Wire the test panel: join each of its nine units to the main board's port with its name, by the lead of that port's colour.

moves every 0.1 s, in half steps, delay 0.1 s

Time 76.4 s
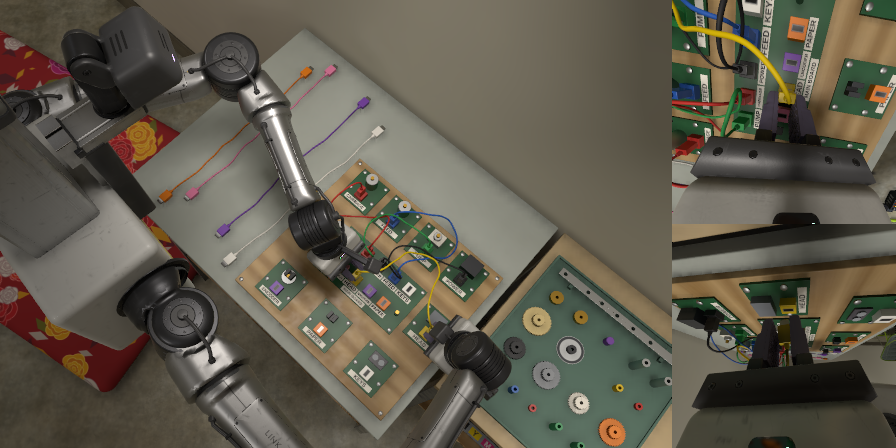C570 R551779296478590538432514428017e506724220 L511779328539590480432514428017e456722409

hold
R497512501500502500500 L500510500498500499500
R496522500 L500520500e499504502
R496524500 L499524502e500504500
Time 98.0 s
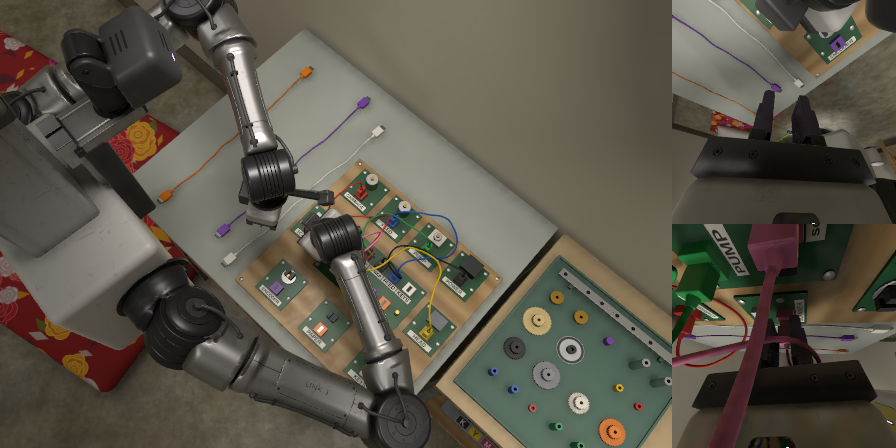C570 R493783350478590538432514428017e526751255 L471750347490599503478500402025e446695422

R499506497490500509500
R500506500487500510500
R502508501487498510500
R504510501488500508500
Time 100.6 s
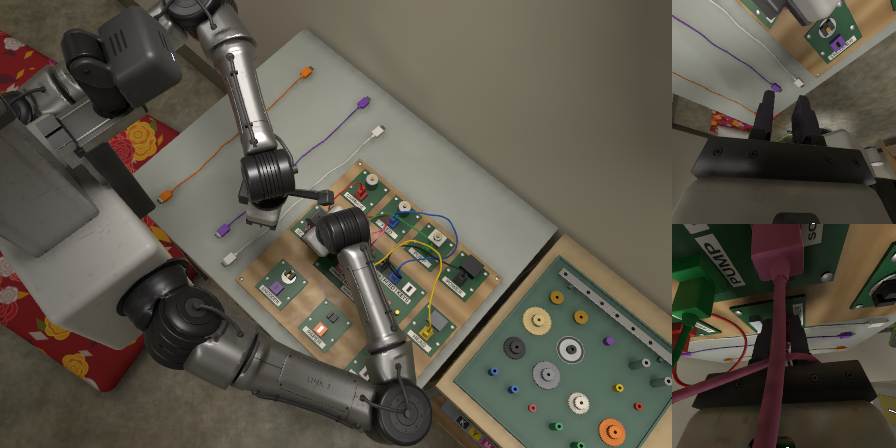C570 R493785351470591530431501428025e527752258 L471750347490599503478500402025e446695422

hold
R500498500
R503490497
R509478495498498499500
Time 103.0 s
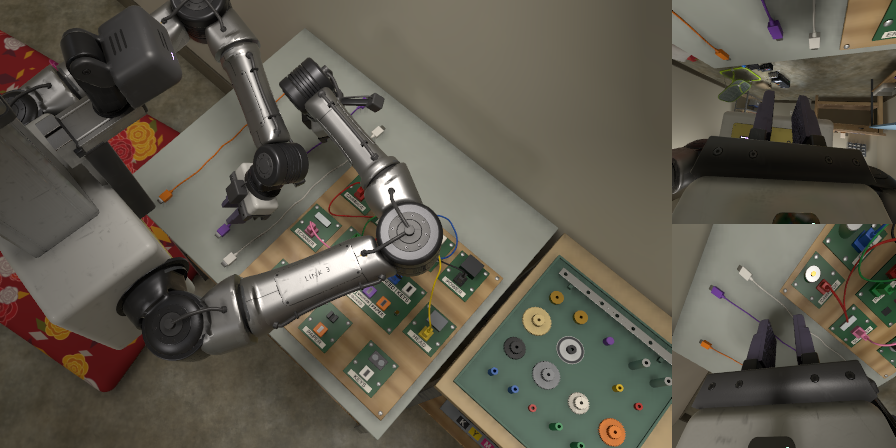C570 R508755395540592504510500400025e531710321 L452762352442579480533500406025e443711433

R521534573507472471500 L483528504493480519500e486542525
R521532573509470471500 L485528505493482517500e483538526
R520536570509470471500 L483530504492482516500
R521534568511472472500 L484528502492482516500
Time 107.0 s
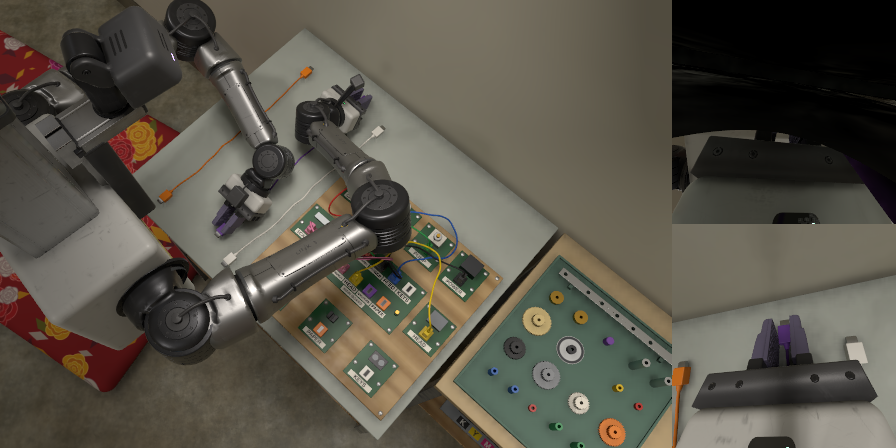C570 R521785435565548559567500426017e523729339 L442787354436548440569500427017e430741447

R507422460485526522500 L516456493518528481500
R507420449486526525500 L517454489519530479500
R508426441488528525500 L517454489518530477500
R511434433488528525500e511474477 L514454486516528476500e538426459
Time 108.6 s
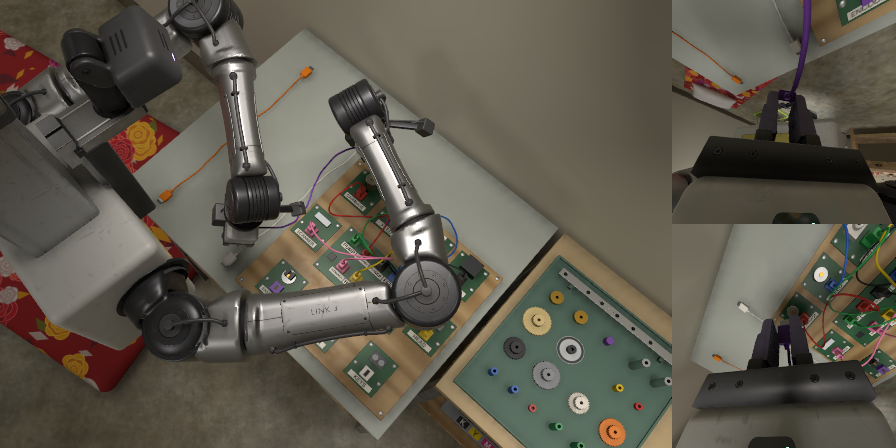C570 R527747378532595507499508400017e536709297 L455753340470595507498507400017e449694415

R494496399504526527500 L531488469499530474500
R494500401506524528500 L532498472498530473500
R493504403509524527500 L532506472496530473500
R491512402509524527500 L530516473494530472500
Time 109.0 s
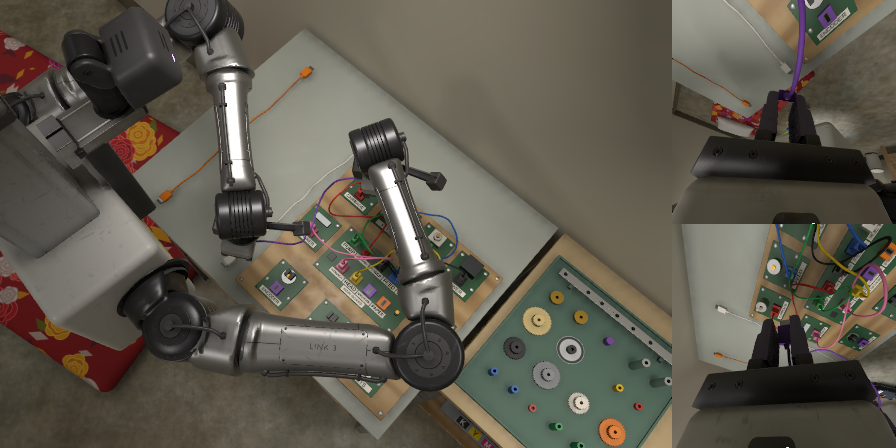C570 R526746357514599507480509402017e535712275 L461750334491599511479509403017e450690408

R490518404509524525500 L528524472493530474500
R493526409511524526500 L525534475493530474500
R493534414514524525500 L524542477491530475500
R495546421514524525500 L519552479489530474500
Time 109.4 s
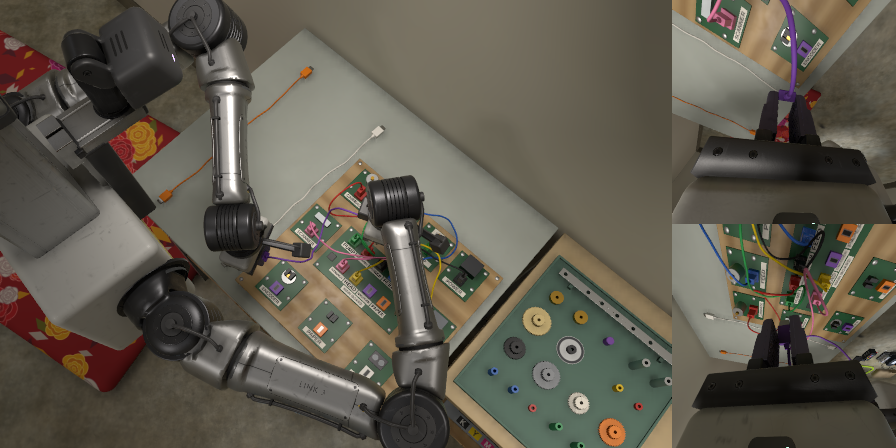C570 R524750336495599515460512409017e526720246 L468756328514599506458511410017e452692405

R496558428515524523500 L512560481488530476500
R496572438515524523500 L506566485488530476500e509530504
R498582450516524519500 L504568489486530475500e508536512
R500584468515522517500 L500562494486526480500e507540516
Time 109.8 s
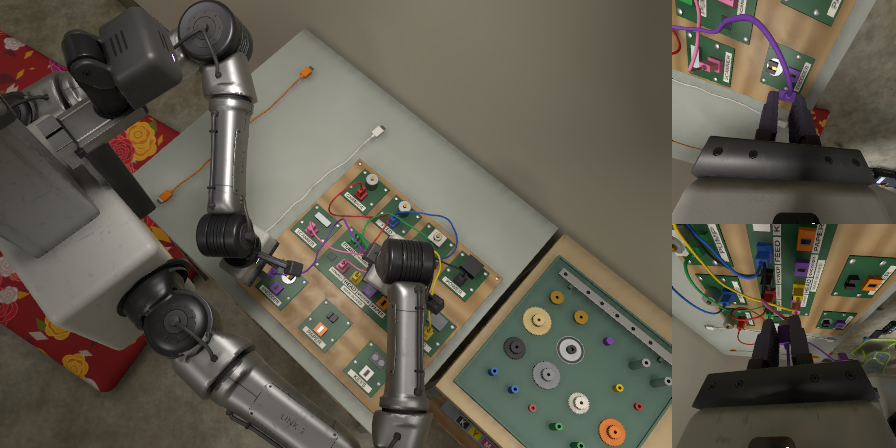C570 R523763322483595527443513419017e513724228 L470768325531595493442513420017e454699406

R499578480514518514500 L499552497489522485500e505538515
R502558490511512511500 L500534500492514488500
R502536494507508505500 L502520501495508491500
R501516498 L500508500497504497500
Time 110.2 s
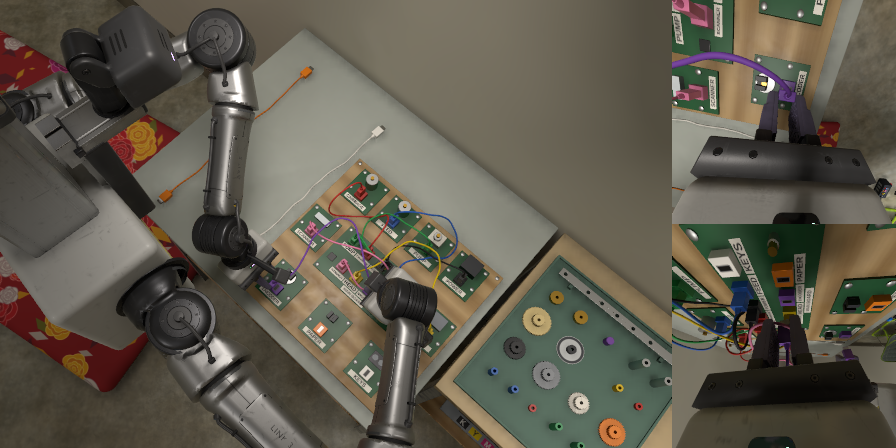C570 R523777318478590537433514427017e509725223 L470778324539590481433514427017e454705408

hold
L500500500
hold
hold
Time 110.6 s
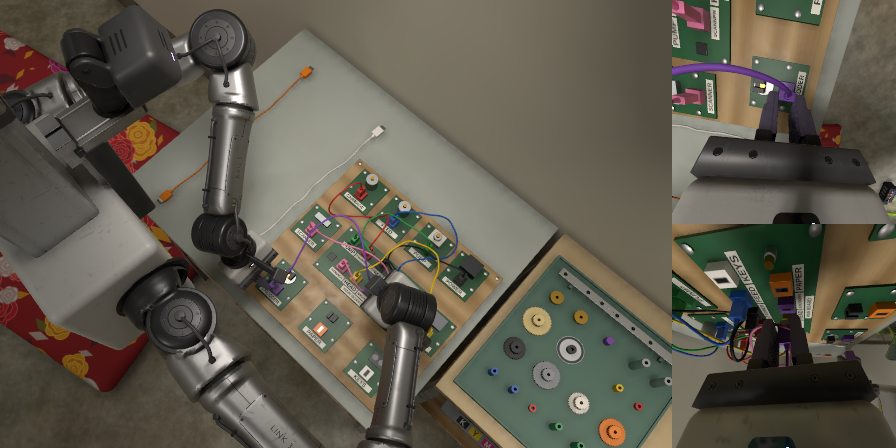C570 R523778318478590538432514428017e509725223 L470779324540590480432514428017e454706409

hold
hold
R499512502502500501500 L502512501
R499524502501502503500 L503522499
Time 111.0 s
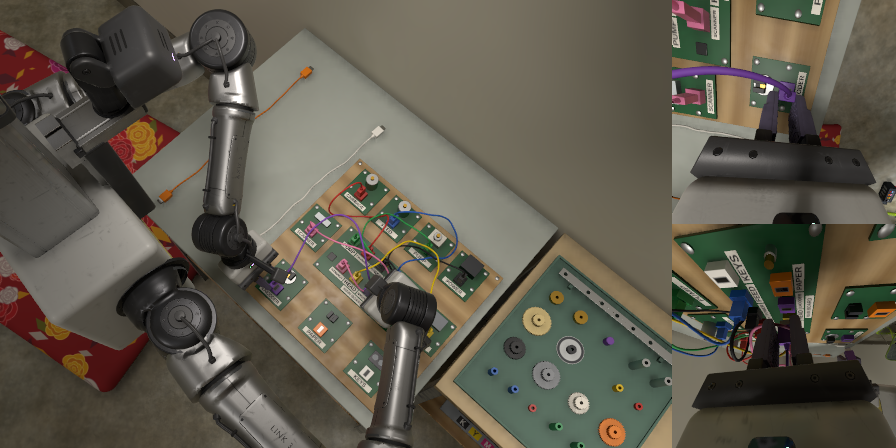C570 R523778318478590538432514428017e509725223 L470779324540590480432514428017e454706409

R499526502 L503524499
R500518500 L500518500
R498510499 L498510499
R497504497 L496506499
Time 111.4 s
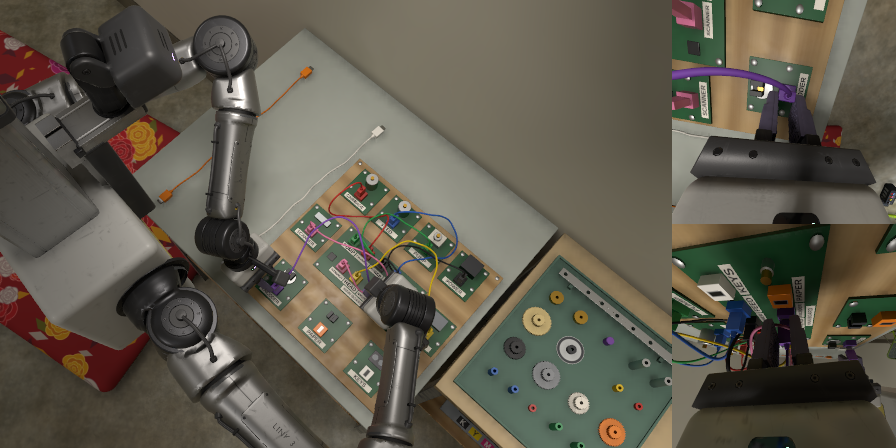C570 R523783318478589539431514429017e510725223 L471782324540589479432514428017e455709408

R495504496497500501500 L495508496499500504500
R495504496494500504500 L493510495495500507500
R497506497490500509500 L495510496491500512500
R498508499487500512500 L496512499489500513500
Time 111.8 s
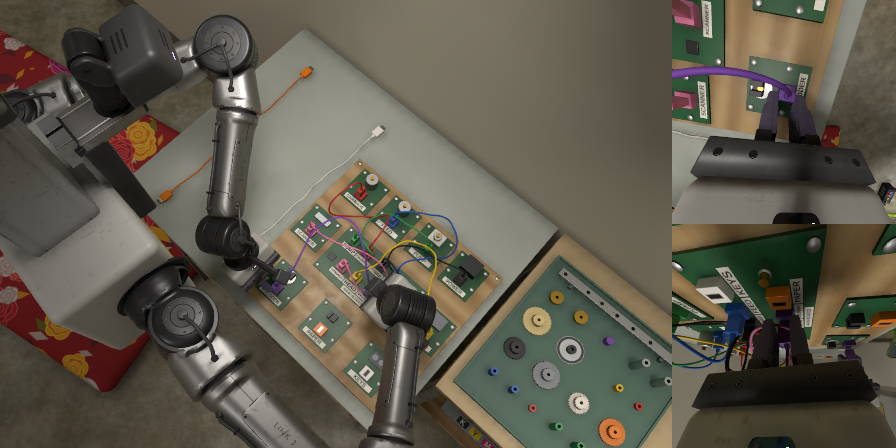C570 R523783318475590536431510428017e510725224 L471782324538590477432510427017e455710410

R499510502487500510500 L497516501489502513500
R501510503490498509500 L497516501491502512500
R501510503494500504500 L497518501
hold
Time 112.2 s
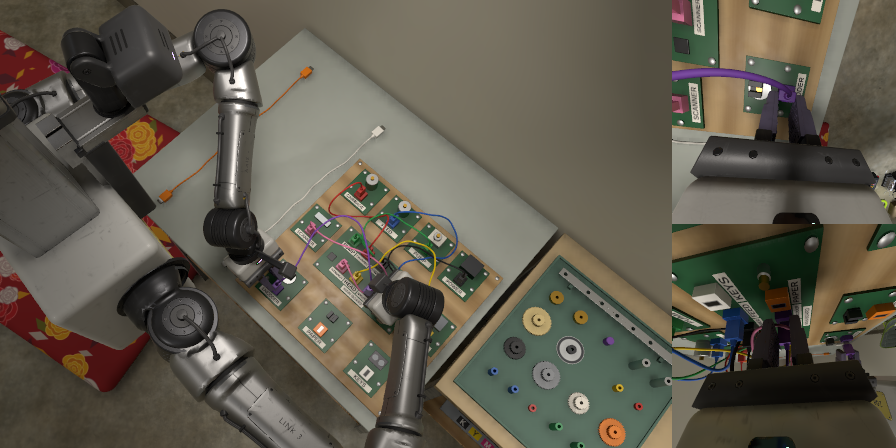C570 R523784318468590530431500427017e513726227 L471783324533590470431501428017e453712414

hold
hold
hold
hold
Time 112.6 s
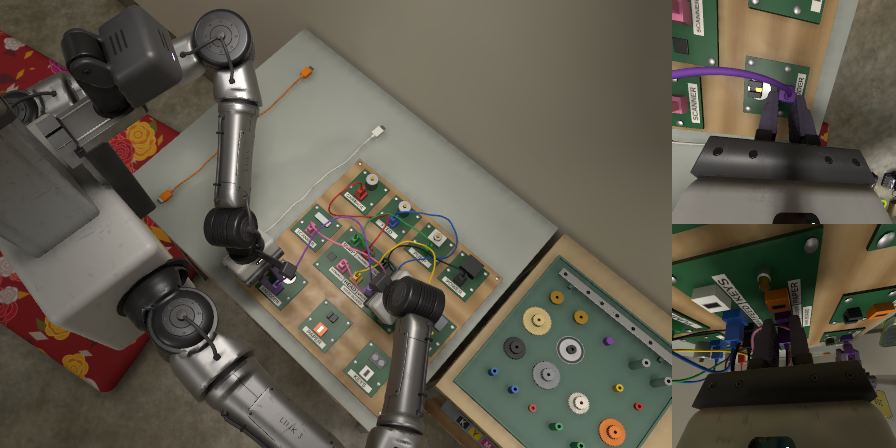C570 R523784318468590530431500427017e513726228 L471783324533590470431501428017e453712414

L498506499498500493500
L500496500495500481500
L503494499492500471500
L503494499492502471500
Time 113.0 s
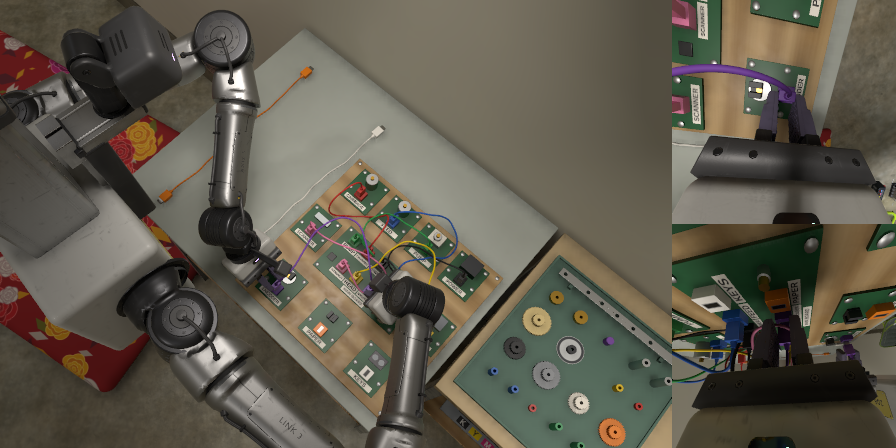C570 R523784318469590530431500428017e513726228 L471782324540586468431505428017e453714415

L500500500495502479500e500514506
L500504500500500489500
L500508500
L500510500
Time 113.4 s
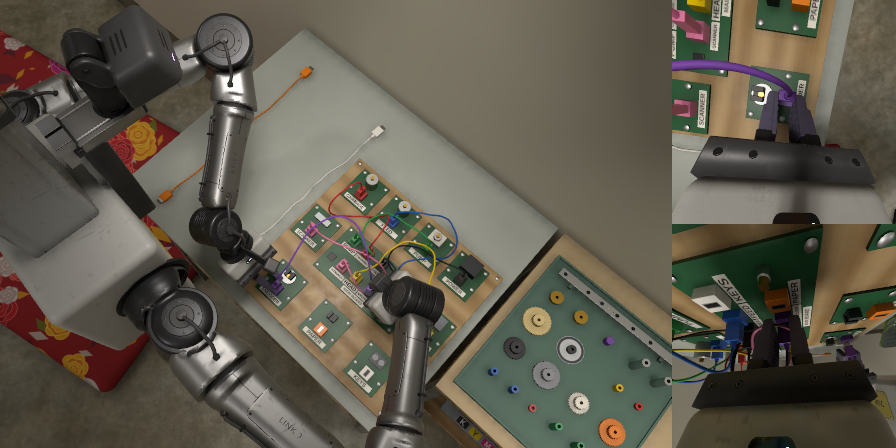C570 R523784318469590530431500428017e513726228 L471783323551579466432512428017e453717416

L498508499
L496506499
L493506495499500502500
L491506494498502506500
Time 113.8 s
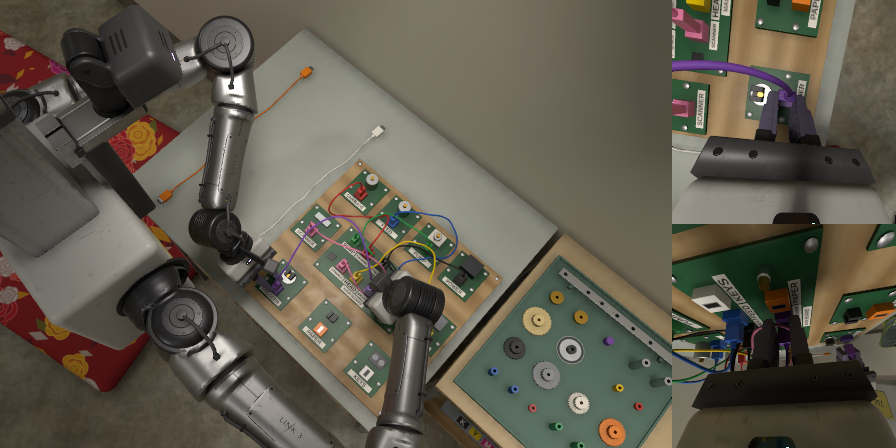C570 R523784318469590530431500427017e513726228 L471783323552579466432513428017e453718416

L493508495494502509500
L498510499491502512500
L501510503492500510500
L501508503492500510500
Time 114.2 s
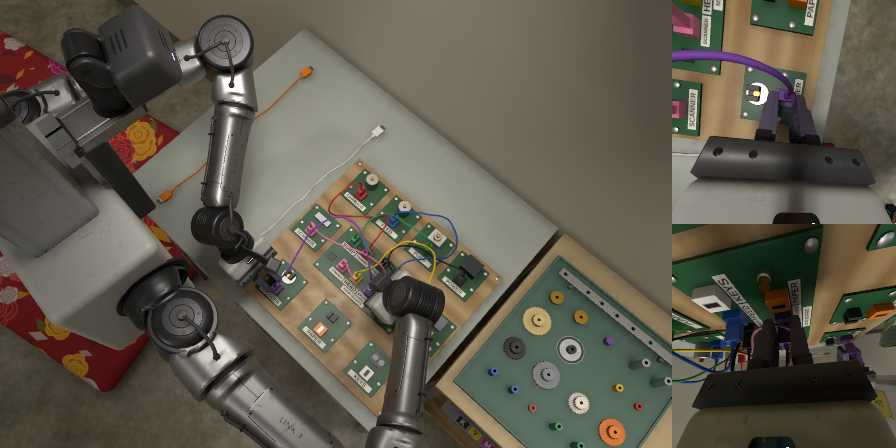C570 R523784318469590530431500427017e513726228 L471784323547579462431506428017e453719417

L501508503493500506500
L503510503496500505500
hold
L501508503
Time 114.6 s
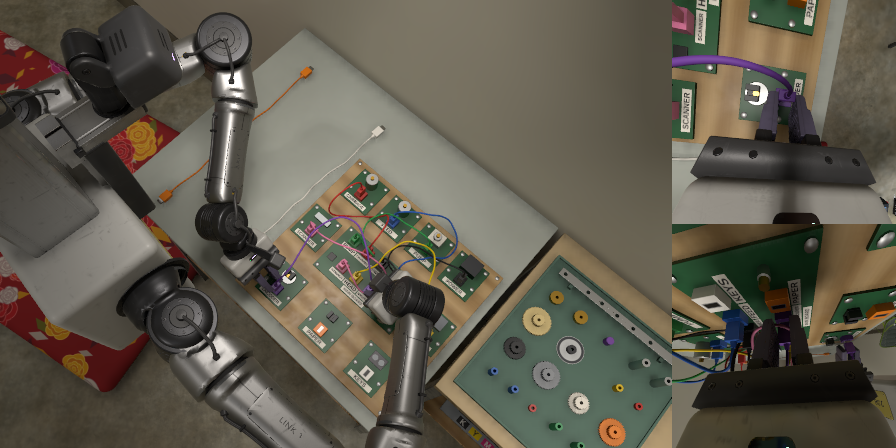C570 R523784318469590530431500428017e513726228 L471784323544579458431500428017e451721420

hold
hold
hold
hold
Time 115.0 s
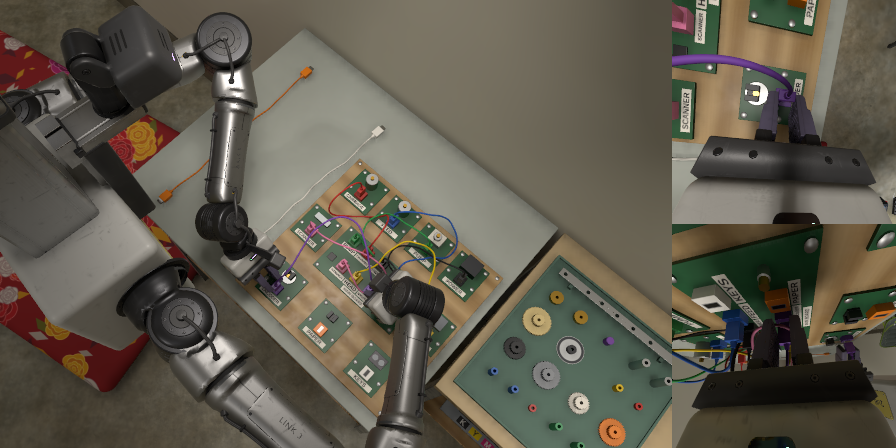C570 R523784318469590530431500428017e513726228 L471784323545579458431500428017e451721420

R499514502 L501514503
R499520502 L499522502
R499524502 L499526502
R499522502 L499524502
R500520500 L499522502
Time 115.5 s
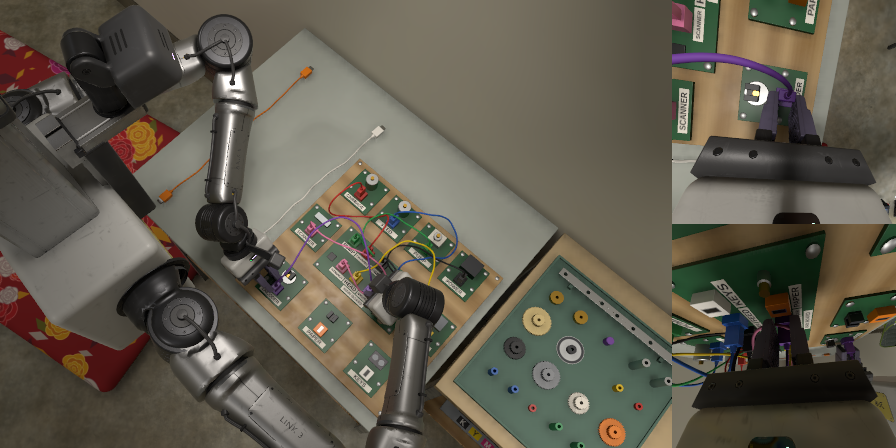C570 R523785318468590530431500428017e513726228 L471785323545578457431500427017e451723421

R500518500 L499520502
R500508500 L500510500
R500498500 L500502500
L500500500
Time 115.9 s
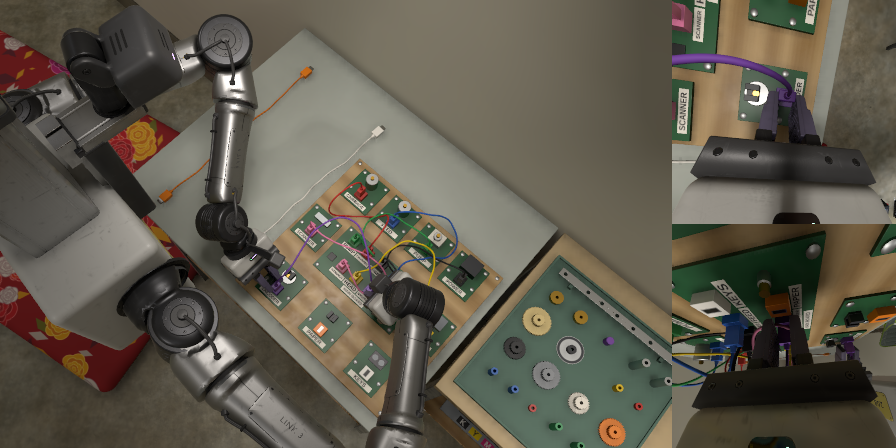C570 R523785318469590530431500428017e513726228 L471785323545579458431500427017e451723421

R500496500498500499500
hold
hold
R500498500500500500510 L500500500502500501510
R500498500500500500508 L500500500502500501504
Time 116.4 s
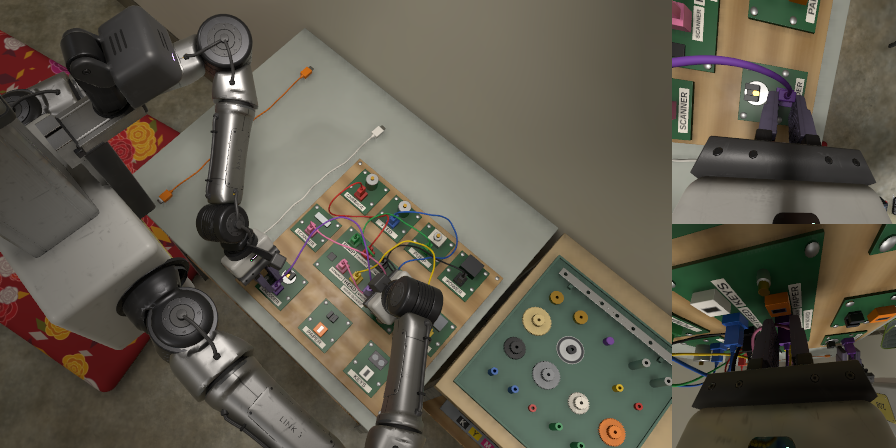C570 R523785318470591529431500428017e514726228 L471785323544579458431500427017e452723420

hold
hold
hold
R500500500
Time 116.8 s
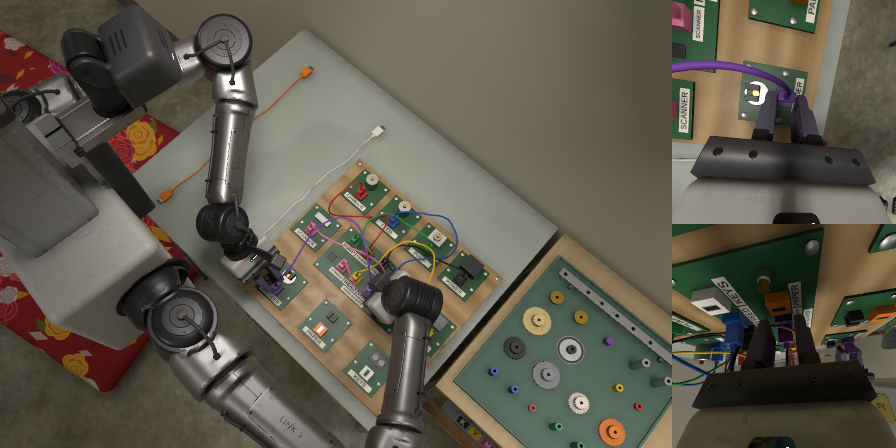C570 R523785318470591529431500428025e513726228 L471785323544580459431501427021e452722420

R500500500 L499500502
R503490497 L496492505
R509478493 L489480511e494476509
R515456489498496499500 L480460518501496503500
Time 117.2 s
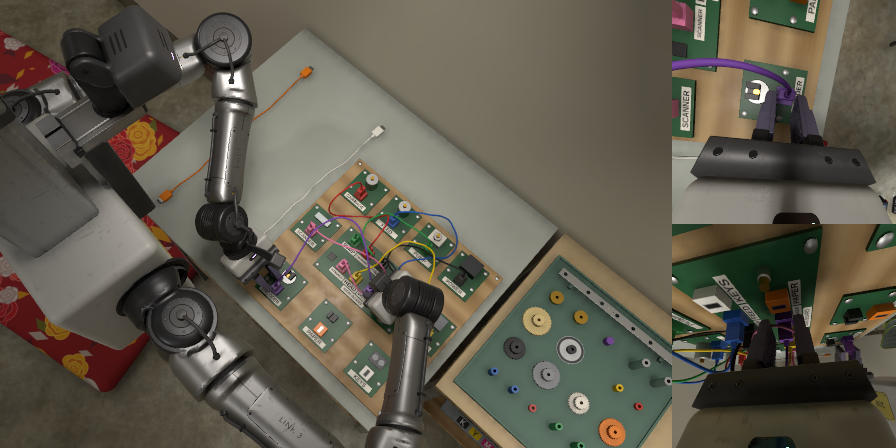C570 R523783318470591529431500428025e513726228 L470784324544580459431501427021e451722420

R517436489495492496500 L476440523504492506500
R512416503490482487500 L478420524510484513500
R503408520486474482500 L484412519516478519500
R493408545483470478500e549478560 L488414519518474524500e485394477
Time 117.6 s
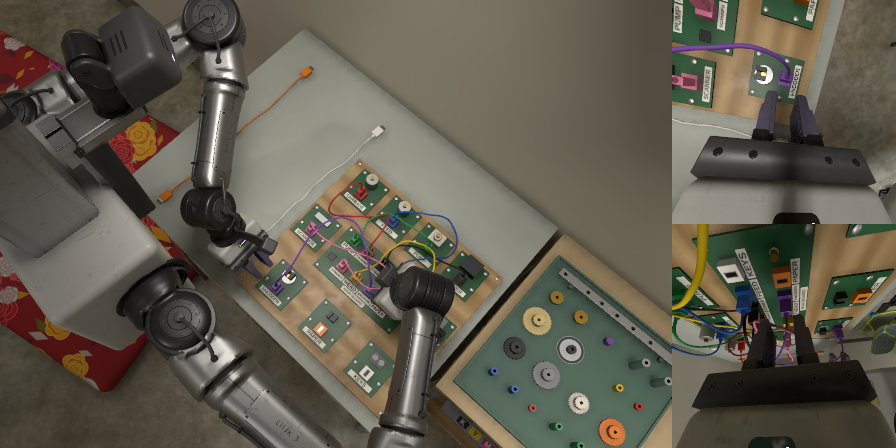C570 R526767318474594521439500420025e515724230 L465768329541586469439500421021e449705421

R486416563483470476500 L489424522518474526504e481410482
R475428580486470475500 L489436528517474528500
R467444590486470475500 L487448534515474527500
R463460599489472474500 L487462538514472529500
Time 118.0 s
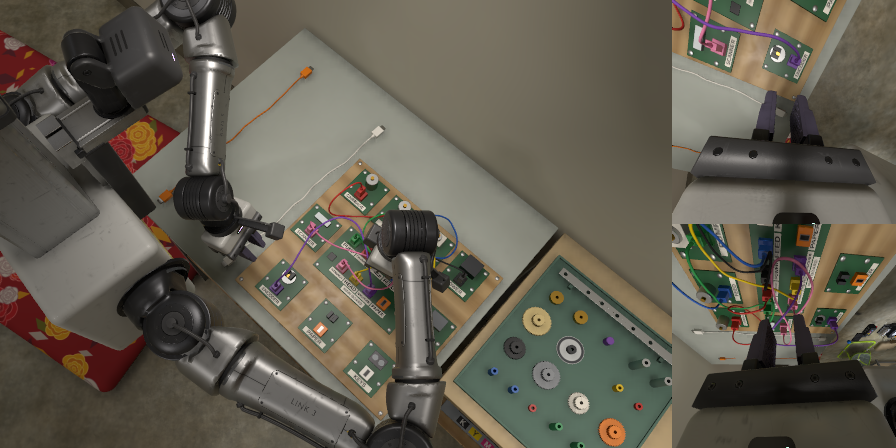C570 R522753330486599508455500411025e524720243 L464756333530594484453500412021e446692419

R461472605491472475500 L486476542512474529500
R458486608492472476500e536468643 L481488542512474530500
R458496608493472474500e524464641 L476498544510474530500
R460506609496474473500 L472508545508474529500
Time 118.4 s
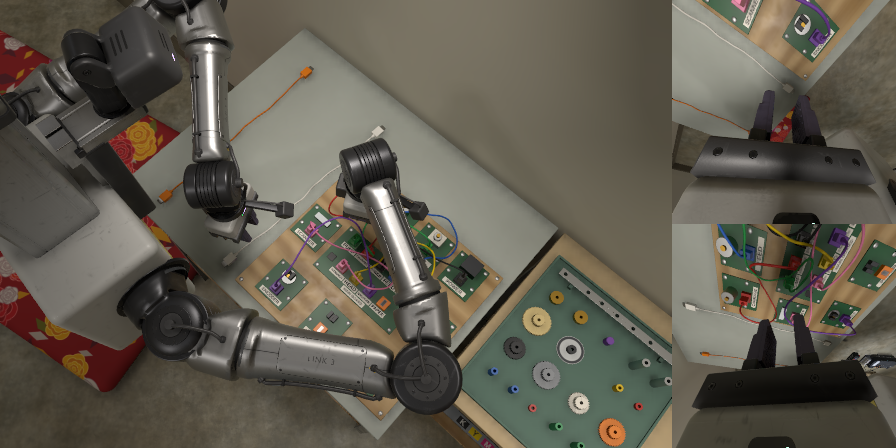C570 R513748354506600499476500403025e536712278 L459751343509600497472500404025e442687422

R460510609496472473500 L467514545507474531500
R462516608498472473500 L462520543505474532500
R465518606498474473500 L456524541505474532500
R468522603499474474500 L452528539503472531500
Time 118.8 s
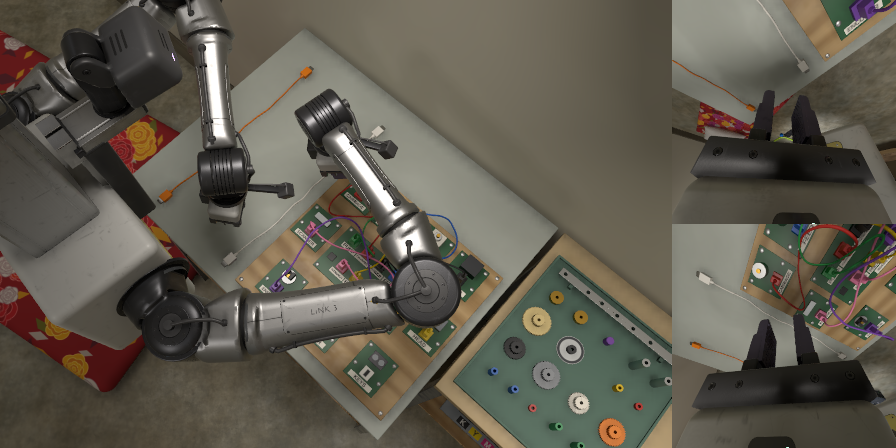C570 R506750377525597499496500400025e535709306 L452755352487599501491500400025e440690429

R469522602502474473500 L449528536501472530500
R474524599504474474500e464492602 L446530533499472530500
R477524598504474474500 L443532529498474532500
R480522595504474474500 L440532526497474531500
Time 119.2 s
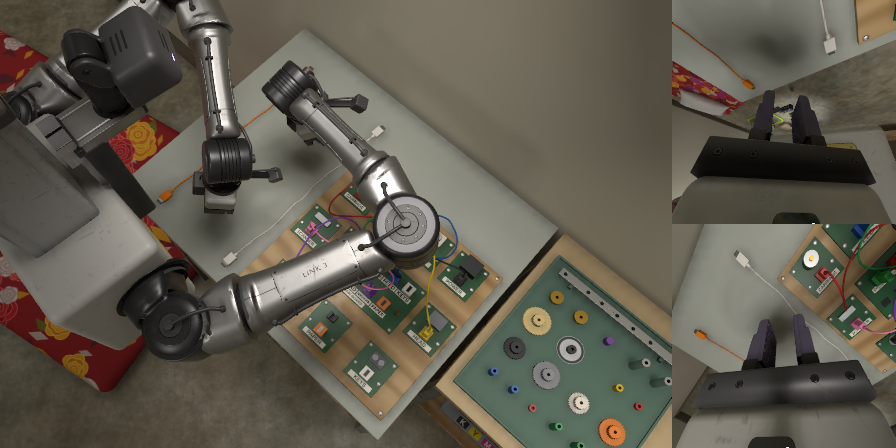C570 R500755397543590506514500401025e528707328 L441761359466594496510500401025e436697437

R481524593506474474500 L441530524497472531500
R484524595508474473500 L439528523495472530500
R484526595510474474500 L440528522493472529500e465540546
R484528595509474476500 L443528520491472529500
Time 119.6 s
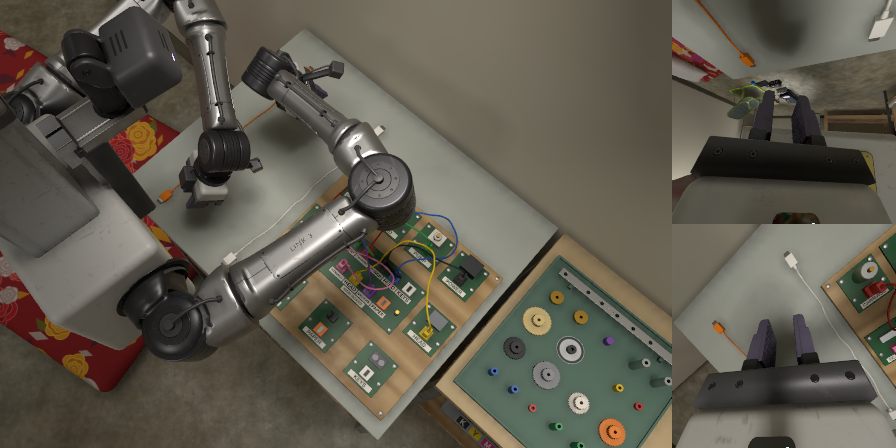C570 R496760417557580519532500405025e519709344 L429767363449585484530500405025e430706446

R484532595509472476500 L444526521489472528500
R484534595512474475500 L446526522487472527500
R483538592513474477500 L450526523485474526500
R482542590515474478500 L454526525485472526500
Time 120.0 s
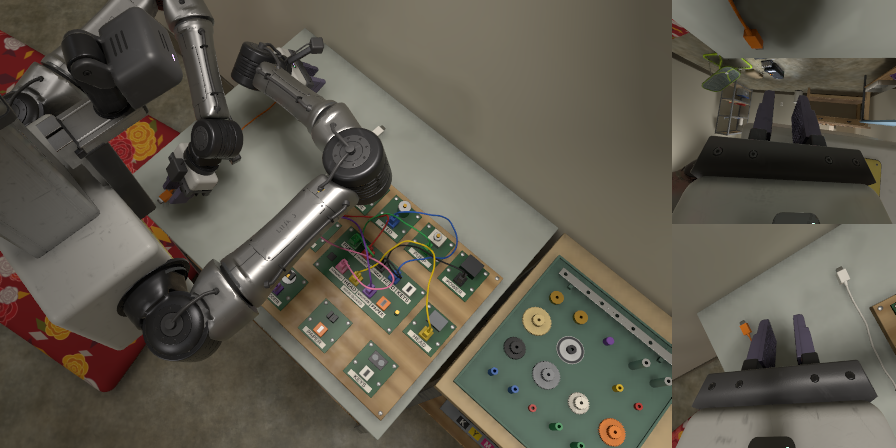C570 R492767436564568536549500413025e509713356 L418772368438571466548500412025e419717457

R484546586515474478500e454530546 L460526525483472526500
R483550577517474479500 L467528524482472525500
R484548569517474479500 L473530524482474525500
R487546549515476482500 L484530519483478521500
